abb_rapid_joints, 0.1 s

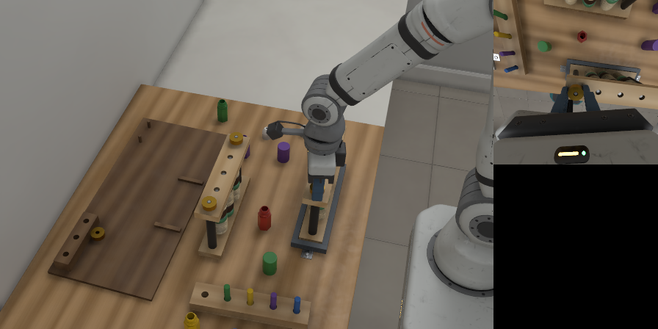R joints 8 3 140 0 38 -21, 371 -42 162, 0 0 -100, 22 -97 0, 28. Torso joints 509. Base. Camera 274 777 1082, 19 -66 -72, -96 -27 -1
MoveAbsJ [7.8,3.1,139.5,0.1,37.6,-20.8], vmax, fine, tool0;
g_MoveTo 28.3;
Set_torso [508.5];
Set_base [0.0,0.0,0.0];

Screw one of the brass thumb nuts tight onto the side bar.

MoveAbsJ [7.9,3.0,139.5,0.3,37.7,7.5], vmax, fine, tool0;
g_MoveTo 0.0;
